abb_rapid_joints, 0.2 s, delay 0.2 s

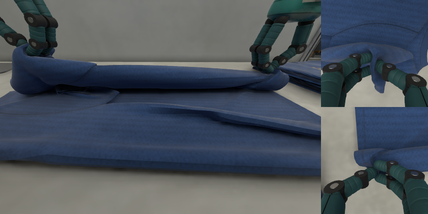R joints 88 78 -53 115 92 -94 -32, 467 -259 866, 0 -1 -100, 0 100 -1, 0, tips 0 -5 142, 12 7 144, -12 7 144. L joints 101 83 -61 126 -79 92 157, 415 229 910, 0 0 -100, 1 100 0, 0, tips 0 8 143, 12 -9 145, -12 -8 145. Torso joints 385. Base. Head 0 32. Camera 185 0 930, 85 0 -53, 0 -100 0
T_ROB_R: MoveAbsJ [88.0,78.3,-53.3,115.0,91.5,-93.9,-32.2], vmax, fine, tool0;
T_ROB_R: g_MoveTo 0.0;
T_ROB_R: Set_thumb [0.0,-5.2,142.3];
T_ROB_R: Set_index [11.5,7.0,144.4];
T_ROB_R: Set_middle [-11.5,7.0,144.1];
T_ROB_L: MoveAbsJ [100.9,83.1,-60.9,126.2,-79.4,91.9,157.4], vmax, fine, tool0;
T_ROB_L: g_MoveTo 0.0;
T_ROB_L: Set_thumb [0.0,7.6,142.9];
T_ROB_L: Set_index [11.5,-9.4,144.8];
T_ROB_L: Set_middle [-11.5,-8.4,144.7];
Set_torso [384.7];
Set_base [0.0,0.0,0.0];
Set_head [-0.1,32.1];

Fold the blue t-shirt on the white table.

T_ROB_R: MoveAbsJ [87.0,79.0,-55.5,116.5,90.4,-91.3,-31.5], vmax, fine, tool0;
T_ROB_R: Set_thumb [0.0,17.5,128.1];
T_ROB_R: Set_index [11.5,-12.9,134.2];
T_ROB_R: Set_middle [-11.5,-11.9,134.2];
T_ROB_L: MoveAbsJ [96.6,84.0,-62.3,130.8,-83.3,88.0,159.8], vmax, fine, tool0;
T_ROB_L: Set_thumb [0.0,-17.0,127.2];
T_ROB_L: Set_index [11.5,11.1,134.7];
T_ROB_L: Set_middle [-11.5,11.5,134.8];
Set_base [-0.1,0.0,0.0];
